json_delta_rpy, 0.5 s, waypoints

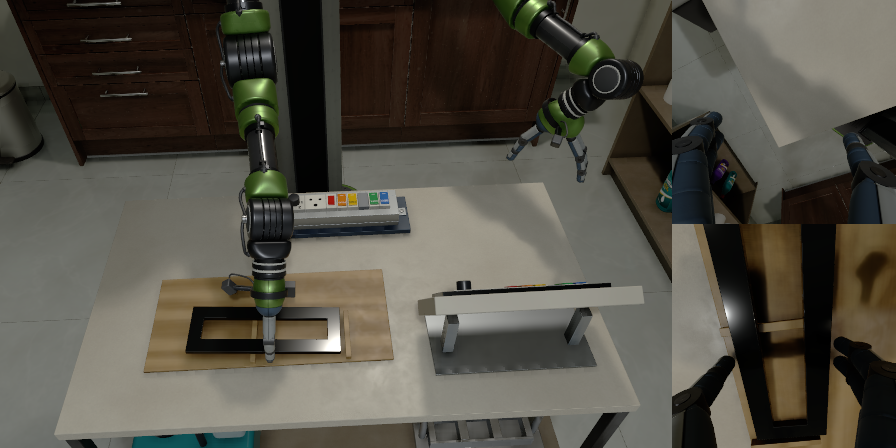R 603 -487 831, -5 -5 -100, -85 53 1, 109, tips 0 -64 146, 12 62 147, -12 62 147. L 657 171 958, 0 0 -100, -86 -51 0, 126, tips 0 75 145, 12 -74 147, -12 -74 147. Base. Camera 1206 -717 1762, -59 37 -72, 55 83 -2

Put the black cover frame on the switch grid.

{"right": {"position": {"x": 0.4, "y": 0.3, "z": -4.3}, "rotation": {"roll": 0.0, "pitch": -0.1, "yaw": 0.0}, "grip": 0.66, "thumb": {"thumb_x": 0.0, "thumb_y": 27.6, "thumb_z": 0.7}, "index": {"index_x": 0.0, "index_y": -21.8, "index_z": 0.7}, "middle": {"middle_x": 0.0, "middle_y": -21.0, "middle_z": 0.7}}, "left": {"position": {"x": 0.0, "y": 0.1, "z": 0.0}}, "base": {"forward": -0.1, "left": 0.0, "turn_left": 0.0}}
